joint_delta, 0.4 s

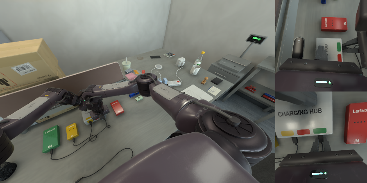R joints 74 9 -93 69 -74 -19 148, 525 -2 37, 15 0 -99, 0 -100 0, 15. L joints 81 11 -110 42 -45 39 41, 630 11 71, -2 -59 -81, -100 5 -2, 0. Torso joints 705. Base. Camera 114 -43 666, 57 -37 -73, -54 -84 0

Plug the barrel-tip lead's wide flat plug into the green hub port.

R503490498466515502478486 L487486488482499502500500 T499 B500500500
